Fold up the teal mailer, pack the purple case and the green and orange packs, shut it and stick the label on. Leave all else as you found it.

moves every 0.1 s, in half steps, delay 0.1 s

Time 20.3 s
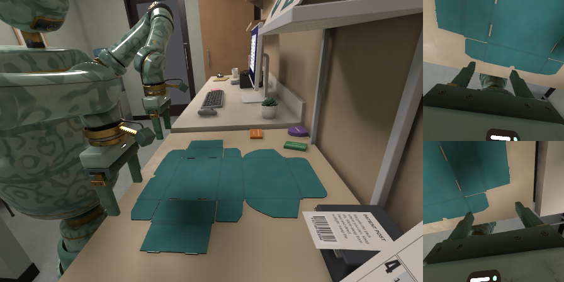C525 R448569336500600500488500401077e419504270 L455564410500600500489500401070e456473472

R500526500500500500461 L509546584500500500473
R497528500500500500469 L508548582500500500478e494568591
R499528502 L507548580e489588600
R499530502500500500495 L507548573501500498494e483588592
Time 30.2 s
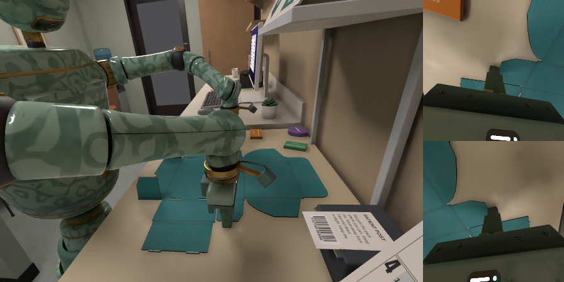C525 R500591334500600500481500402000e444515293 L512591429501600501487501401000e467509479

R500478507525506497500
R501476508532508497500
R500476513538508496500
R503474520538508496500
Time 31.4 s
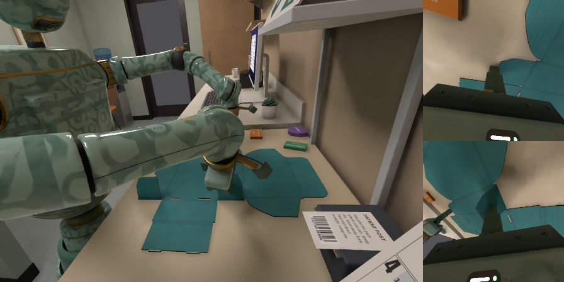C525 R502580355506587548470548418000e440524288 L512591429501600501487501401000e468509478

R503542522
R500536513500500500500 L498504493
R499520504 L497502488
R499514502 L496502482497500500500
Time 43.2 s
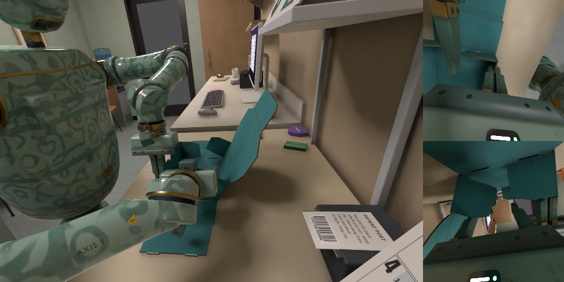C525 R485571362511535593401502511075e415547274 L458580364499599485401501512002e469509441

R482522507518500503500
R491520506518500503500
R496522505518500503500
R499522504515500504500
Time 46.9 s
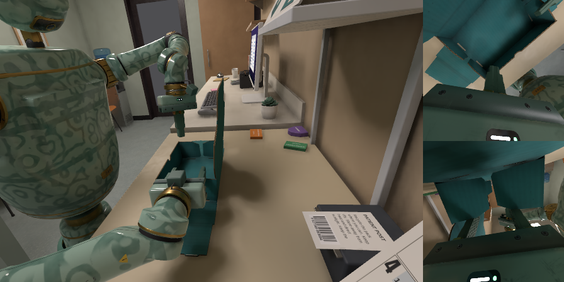C525 R478572364510511599401503510065e409556276 L469564402498599483412490453000e464495481

L542520600508448506500
L546526598511448506500
L547532596512450504500
L550536596512450504500
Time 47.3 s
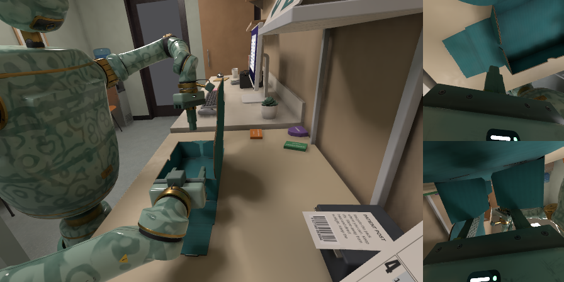C525 R478572364510511599401503510065e409556276 L479568425500599487439490421000e457496497

L549538595512448504500
L550538596512448504500
L546540588513452502500
L541544579510458503500
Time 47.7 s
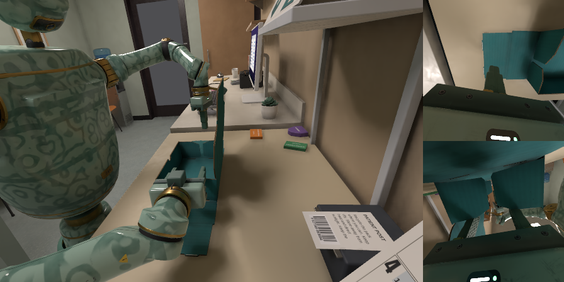C525 R478572364510511599401503510065e409556276 L487574442501600494467494406000e452499505

L528550552509470502500
L516556525504484501500
L506546505
L504524498
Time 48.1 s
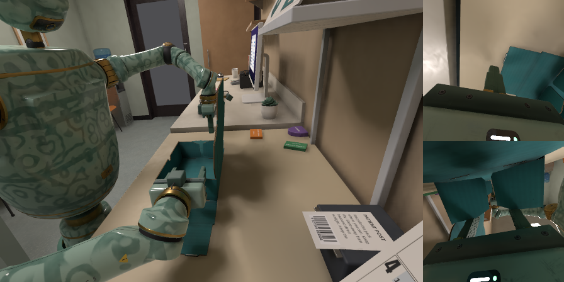C525 R478572364510511599401502510065e409556276 L493586454499600499490499401000e452504507

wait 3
L503502500
hold
L504504498
hold
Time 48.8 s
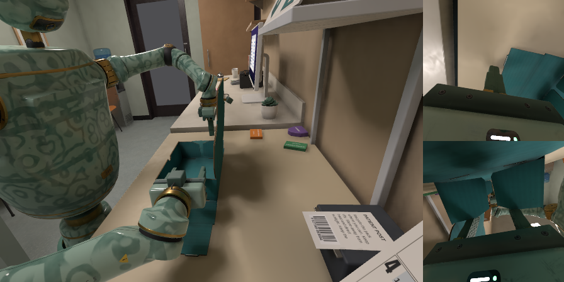C525 R478572364510511599401503510065e409556276 L493587454500600500490500401000e452505506

hold
L504504498
L505512494502502501500
L506522489502504501500
L504522488
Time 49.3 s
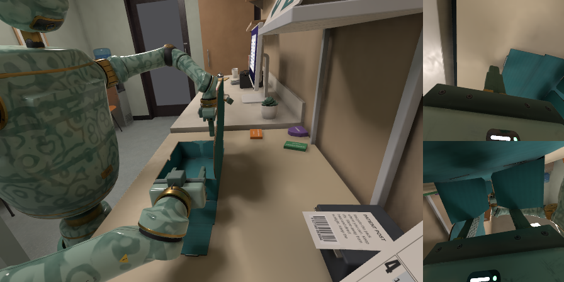C525 R478572364510511599401502510065e409556276 L493589453500600500489500401000e453506505

L502516494
L502508497
L503504500
hold
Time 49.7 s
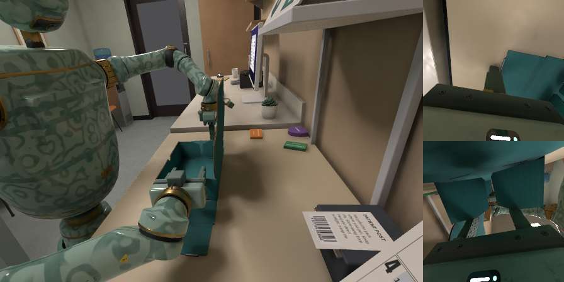C525 R478572364510511599401502510064e409556276 L494591452500600500488500401000e454507504

hold
L501504488e507494490
L500502480500500500500
L500496480496500499500
L502488487490500497500
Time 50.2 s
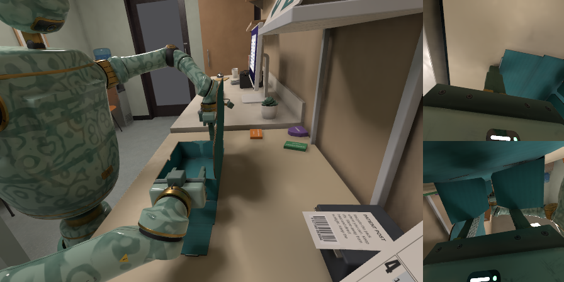C525 R478572364510511599401502510064e409556276 L493591450500600500488500401000e455506503

L501480488480500493500
L500478487473500489500
L499478484467498490500
L499480479466498489500
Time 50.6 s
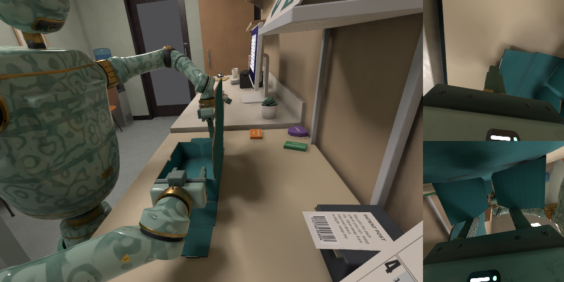C525 R479572364510511599400502510065e410556276 L493588449506599486488487402000e451507508

L498478476466498489500
L498478473467498490500
R501520498 L497476468470496493500
L496476462475496493500
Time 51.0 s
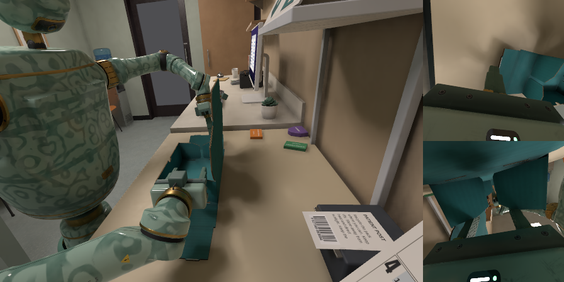C525 R479572364510512599400501510065e410556276 L493583445513593465489466406000e442511517

L496484469
L498496483494500498500
hold
hold
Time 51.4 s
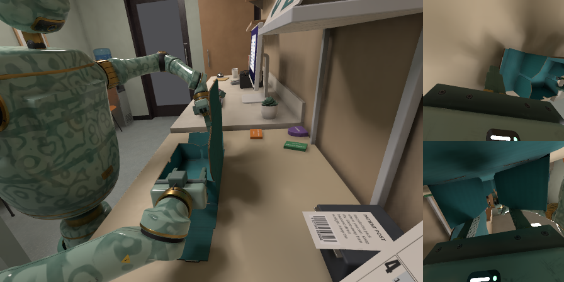C525 R479573364510512599400501510065e410556276 L493580441517589458489459409000e440512519

hold
L502520514503500502500
L504538531506502505500
L506548532511502506500
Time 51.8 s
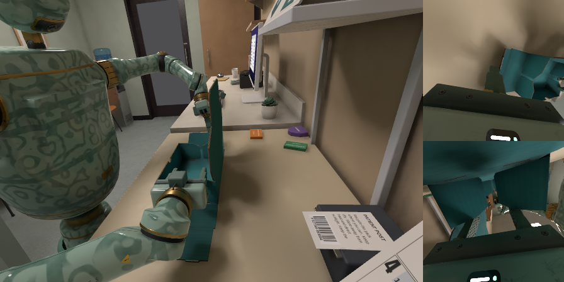C525 R479573364510512599400501510065e410556276 L493583443516590459490460409000e440512519

L505542519512502504500
L502522494503500500500e508502493
L498496473488498496500e501498498
L496474459482496494500e495496504
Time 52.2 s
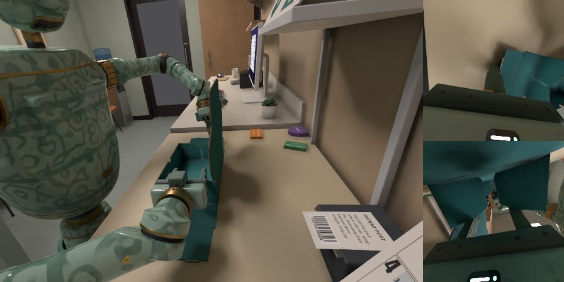C525 R479573364510512599400502510065e410556276 L493589446515591462490463408000e441514518

L495462451484498495500
L497454445486500499500
L498454450489502504510
L500452454494504508507
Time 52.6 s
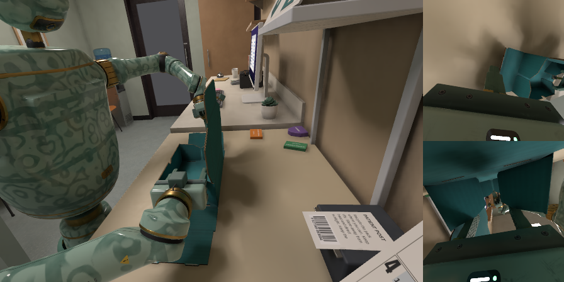C525 R479573363510512599401502510065e409556276 L492581437517586453490454412000e441513518

L500450454496504509519
L500454454501504506500
R498516499 L498458453506502502540
R494516491499502504500 L497468448508500499540
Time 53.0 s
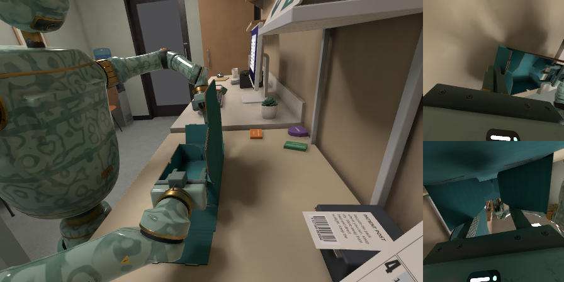C525 R479573363510512599401502510065e409556276 L492571428512587452490453413004e445509514

R492516484 L495480444511500498540
R492516484 L494494438510500497540e539466449
R494516488 L493506437508498496530e537474448
L493516440508496493500
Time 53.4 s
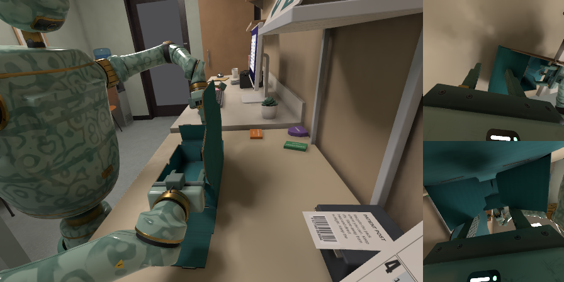C525 R478573362511512599401501511065e408555275 L491568417513589457489458410067e453502505

L494522442509498492500
R496518495499502502500 L496530446514498488500
L497536455518496486485
L497540465522496484500
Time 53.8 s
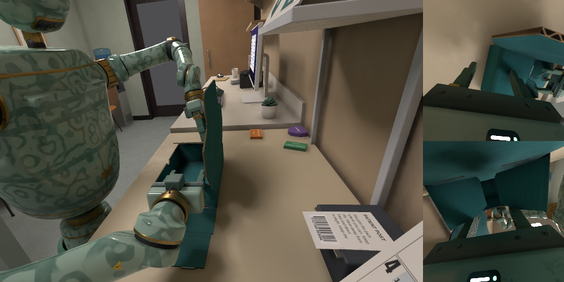C525 R478573361512512599401501511065e407555275 L490573406520591465489466407070e460499493

L497546480527496485489
L501544496529498485500
L506540505531498483487
L509536512533500483500
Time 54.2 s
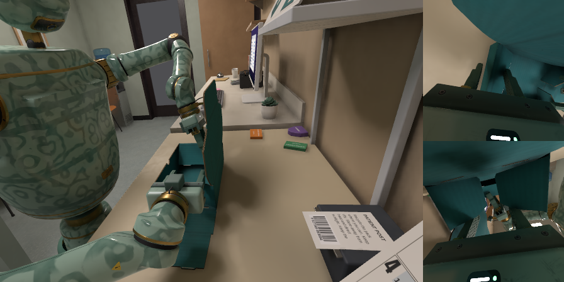C525 R478573361512512599401501512065e407555275 L489581402531593482488485402035e466497478

L509530514531500483500
L504518511521500489500
hold
hold
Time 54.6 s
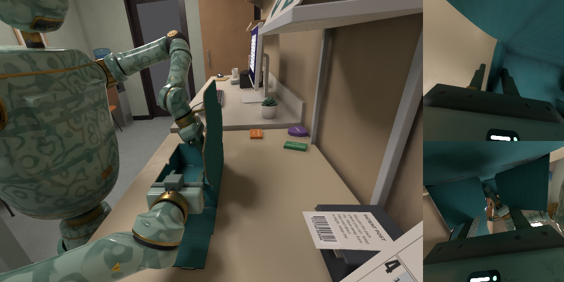C525 R478573361512511599401501512064e407555275 L490585403541591497488502401035e468496466

L503510510
hold
hold
L506514512506500495483
L507516510506504489465
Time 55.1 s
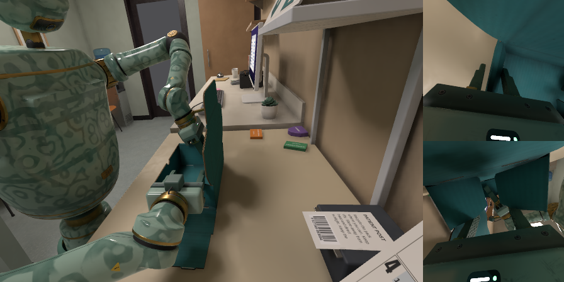C525 R478573361512511599401501512065e407555275 L490585403541591497488502401035e468496466

L507516510503502490500
L508518503501500496500
L506516502502498497500
L506518502504498495500
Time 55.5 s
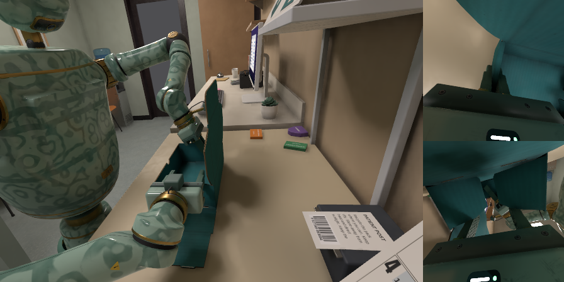C525 R478572361512512599401500512065e407555275 L490585404546589494486501401009e468497468

L507518500504498495500
L507518500504498495507
L509522502505498494500
L510526503506498492500
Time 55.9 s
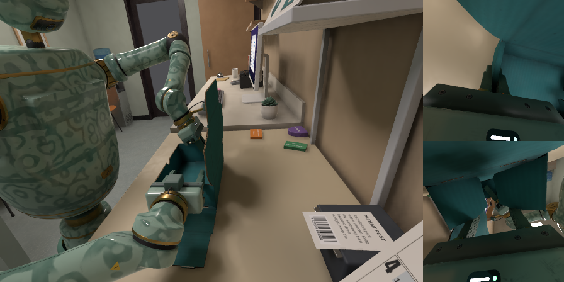C525 R478572361512511599401500512065e407555275 L490585404546588494486501401008e468497467

L508526503
L506530502507498498505
R500518497 L505530504
L503530502506498502510
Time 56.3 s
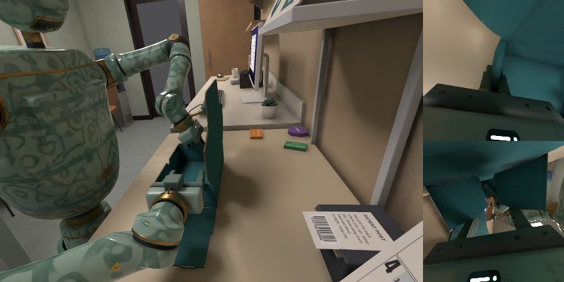C525 R478572361512511599401501512065e407555275 L491587404550586494486501401010e469499466

L503530502
L503526502
hold
R500516497 L506522502502498497487
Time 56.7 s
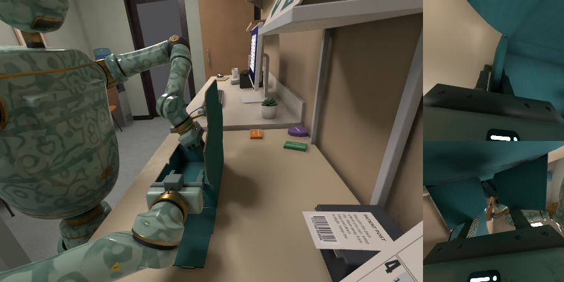C525 R478573361512512599401501512065e407555275 L491589404548588495486503401020e469500466

R500502500 L507518500
R500488500497498500493 L507514500502498494486
R498480489489496494500 L509512502
R495478474477492485483 L509510502
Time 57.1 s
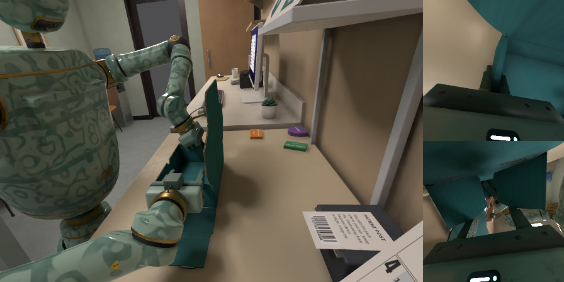C525 R477572361512513599401500512060e407554274 L491589404547588495486502401009e469500466

R491488453461486473500 L508508503
R487496438451482465485
R485500428443480462500
R486498426443478462486
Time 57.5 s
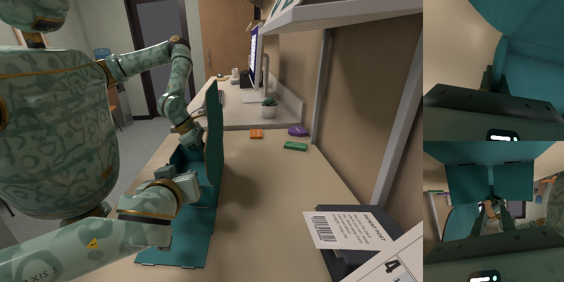C525 R475569352508535593402520501028e406544268 L491589404547588494486501401009e469500466

R489498426443478462500
R490500424443476462493
R491504426444472465500
R493506430447468470495
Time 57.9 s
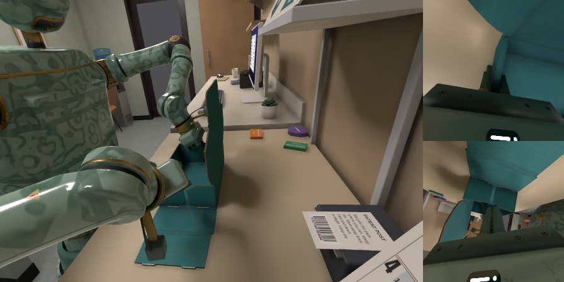C525 R473568337509567574413541474004e403532263 L491589404547588494486501401009e469500466

R498512436450462477500
R502518438451454482500
R505522444451448488500
R507524445453446492500
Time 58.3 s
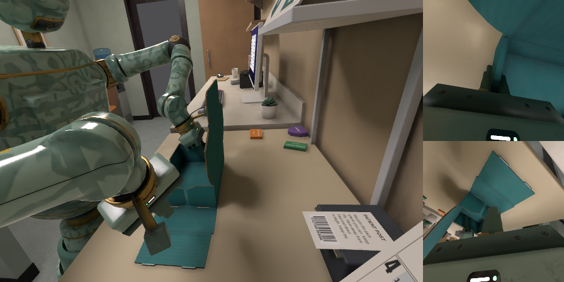C525 R472570325509585551429542443000e404527263 L491589404547588494486501401009e469500466

R508526446454444495500
R510528447454444495500
R509530452458450496500
R509534459464458498500
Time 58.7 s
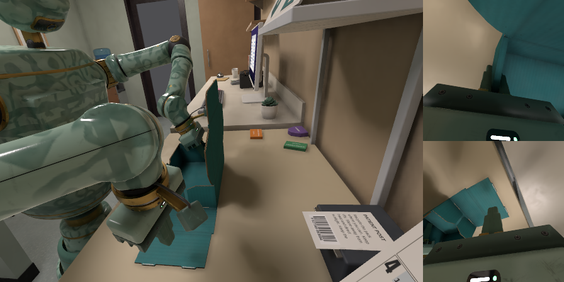C525 R473576312500598519465518408000e410523265 L491589404547588494486501401009e469500466

R507546475476472499500
R504556491487484498500
R501542498496494499500 L505508504
hold
